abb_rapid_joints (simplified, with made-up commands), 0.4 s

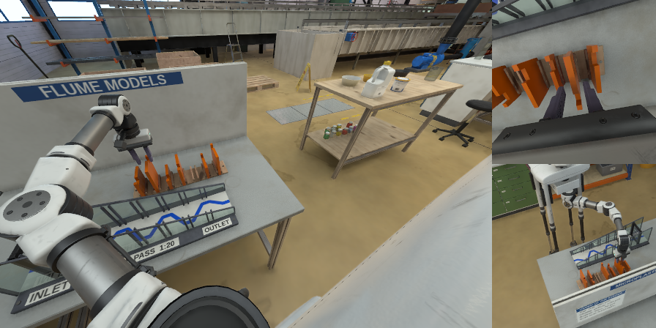R joints -37 99 86 60 84 98 161, 884 70 158, 0 0 -100, 9 100 0, 34. Torso joints 642. Base. Camera 243 -41 590, 65 -36 -67, -49 -87 0
MoveAbsJ [-36.9,98.5,85.7,60.5,84.5,97.9,161.0], v10, fine, tool0;
g_MoveTo 34.0;
Set_torso [642.0];
Set_base [0.0,0.0,0.0];

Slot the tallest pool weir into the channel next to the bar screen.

MoveAbsJ [-37.8,95.6,87.5,62.9,86.2,94.9,159.9], v150, fine, tool0;
g_MoveTo 20.0;
